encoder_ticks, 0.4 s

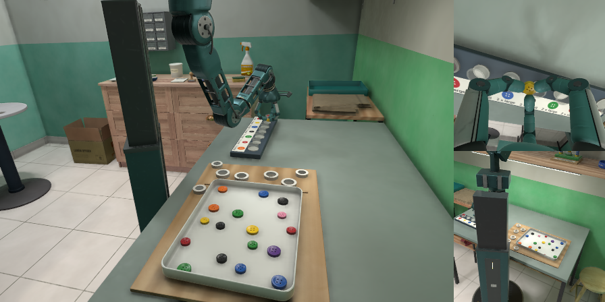R joints -36 18 108 8 -87 169, 427 269 76, 0 0 -100, -66 -75 1, 19, tips 0 -18 137, 15 9 137, -15 9 136. Torso joints 749. Base. Camera -19 -975 509, 17 90 -41, 98 -21 -4
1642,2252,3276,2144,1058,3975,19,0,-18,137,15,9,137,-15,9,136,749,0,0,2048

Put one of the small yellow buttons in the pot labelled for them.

1574,2371,3067,2148,1154,3961,4,0,-11,132,6,4,131,-6,4,130,749,0,0,2048
